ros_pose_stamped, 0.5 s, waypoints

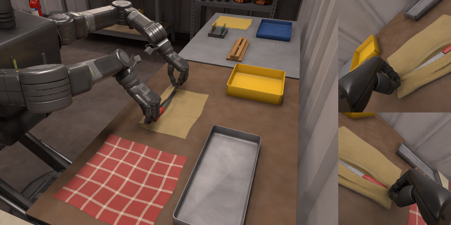R 479 89 37, 0 0 -100, 100 -5 0, 0, tips 15 37 123, 21 49 125, 4 47 125, -13 48 122, -28 50 110. L 493 339 36, -1 0 -100, -100 5 1, 0, tips 16 -35 124, 21 -48 125, 6 -46 125, -13 -48 121, -28 -50 109. Base. Camera 801 -596 607, -28 76 -59, 94 35 0
right_pose: {position: {x: 0.4787, y: 0.0894, z: 0.0368}, orientation: {x: 0.725, y: 0.689, z: -0.001, w: 0.000}}
right_gripper: {position: 0.0000}
right_thumb: {thumb_x: 0.0149, thumb_y: 0.0368, thumb_z: 0.1234}
right_index: {index_x: 0.0213, index_y: 0.0485, index_z: 0.1251}
right_middle: {middle_x: 0.0037, middle_y: 0.0465, middle_z: 0.1246}
right_ring: {ring_x: -0.0129, ring_y: 0.0484, ring_z: 0.1218}
right_little: {little_x: -0.0282, little_y: 0.0500, little_z: 0.1095}
left_pose: {position: {x: 0.4935, y: 0.3387, z: 0.0364}, orientation: {x: 0.688, y: -0.726, z: -0.002, w: 0.002}}
left_gripper: {position: 0.0000}
left_thumb: {thumb_x: 0.0157, thumb_y: -0.0349, thumb_z: 0.1241}
left_index: {index_x: 0.0212, index_y: -0.0481, index_z: 0.1249}
left_middle: {middle_x: 0.0059, middle_y: -0.0457, middle_z: 0.1249}
left_ring: {ring_x: -0.0128, ring_y: -0.0481, ring_z: 0.1214}
left_little: {little_x: -0.0281, little_y: -0.0499, little_z: 0.1094}
base: {forward: 0.0000, left: 0.0000, turn_left: 0.000}

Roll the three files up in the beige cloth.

right_pose: {position: {x: 0.4984, y: 0.0881, z: 0.0408}, orientation: {x: 0.728, y: 0.686, z: 0.002, w: 0.000}}
right_gripper: {position: 0.0306}
right_thumb: {thumb_x: 0.0151, thumb_y: 0.0244, thumb_z: 0.1247}
right_index: {index_x: 0.0213, index_y: 0.0702, index_z: 0.1257}
right_middle: {middle_x: 0.0037, middle_y: 0.0695, middle_z: 0.1252}
right_ring: {ring_x: -0.0125, ring_y: 0.0695, ring_z: 0.1218}
right_little: {little_x: -0.0275, little_y: 0.0720, little_z: 0.1095}
left_pose: {position: {x: 0.5131, y: 0.3374, z: 0.0384}, orientation: {x: 0.692, y: -0.722, z: -0.002, w: 0.001}}
left_gripper: {position: 0.0304}
left_thumb: {thumb_x: 0.0154, thumb_y: -0.0237, thumb_z: 0.1246}
left_index: {index_x: 0.0207, index_y: -0.0702, index_z: 0.1254}
left_middle: {middle_x: 0.0045, middle_y: -0.0684, middle_z: 0.1254}
left_ring: {ring_x: -0.0124, ring_y: -0.0700, ring_z: 0.1211}
left_little: {little_x: -0.0274, little_y: -0.0719, little_z: 0.1094}
base: {forward: 0.0004, left: 0.0000, turn_left: 0.000}
